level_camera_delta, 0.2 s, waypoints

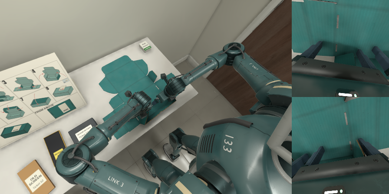R 186 734 323, -11 98 14, 78 0 62, 109. L 50 726 213, 0 100 1, 86 -1 51, 110. Base. Camera 750, 12 91 40, 99 -13 0

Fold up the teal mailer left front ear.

R501509501501500498501 L472499539501505499500 B500500500
